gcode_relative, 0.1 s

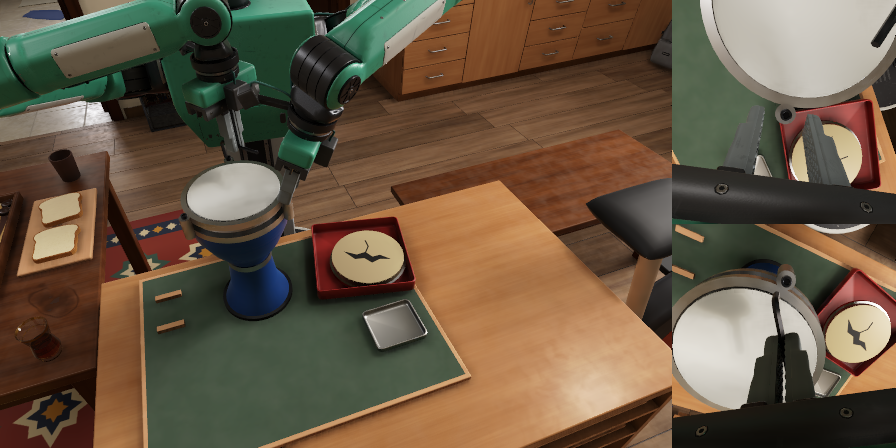R 426 -24 337, 0 1 -100, -63 77 1, 4. L 533 51 303, -15 -31 -94, -90 44 0, 32. Base. Camera 1113 7 753, -72 14 -68, 23 97 -4

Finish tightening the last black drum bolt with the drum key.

T1 G91 G1 X0.0 Y0.0 Z0.0 A0.0 B0.0 C0.0 S0.0
T2 G91 G1 X-0.2 Y0.3 Z-1.3
